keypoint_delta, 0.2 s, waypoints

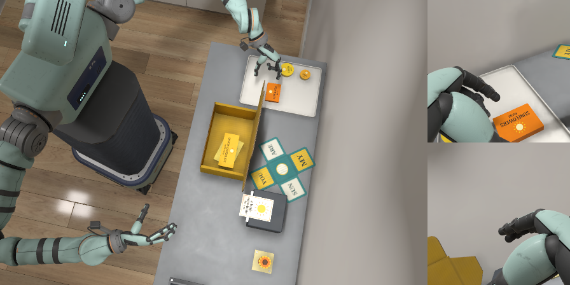R -153 1044 82, 61 13 78, 78 -27 -57, 81, tips 13 -10 103, 18 89 104, 3 90 105. L 184 1187 580, -10 84 -54, -98 0 18, 43, tips 13 -2 105, 13 -77 105, 6 -37 62. Base. Camera 1280, 0 96 27, 100 0 0

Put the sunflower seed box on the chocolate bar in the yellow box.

R500500500t500500500 L528514500497501502506501500t500501500i500500500m500500499 B500500500
